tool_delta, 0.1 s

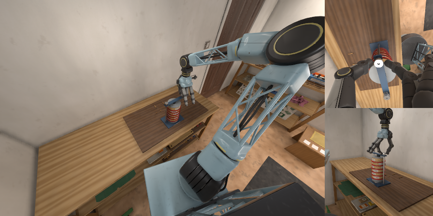R 164 587 679, 0 100 -1, 35 0 -94, 30, tips 0 -28 176, 30 121 160, 0 26 178, -30 122 159. Head -17 48. Camera 884, 0 74 67, 100 0 0

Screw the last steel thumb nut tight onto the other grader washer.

R499500499500500507478t500510500i500504496m500493500r500503497
